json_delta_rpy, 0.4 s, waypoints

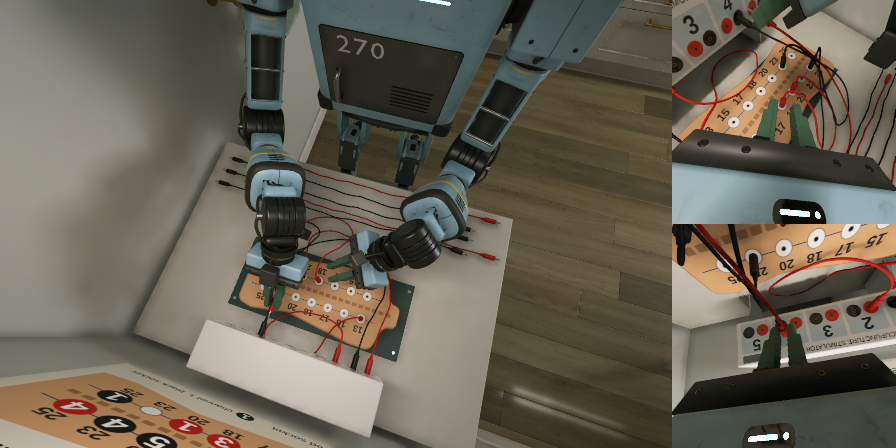R 565 -92 148, 67 0 -74, 0 100 0, 11. L 463 7 123, 36 -68 -64, -90 -43 -5, 19. Base. Camera 580 85 836, -30 -14 -94, -31 95 -5

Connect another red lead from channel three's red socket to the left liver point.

{"right": {"position": {"x": 14.4, "y": 83.8, "z": -15.0}, "grip": 0.00}, "left": {"position": {"x": -34.7, "y": 57.0, "z": -10.0}, "rotation": {"roll": 15.8, "pitch": -19.4, "yaw": -9.1}, "grip": 0.20}, "base": {"forward": 0.7, "left": 0.0, "turn_left": 0.0}}
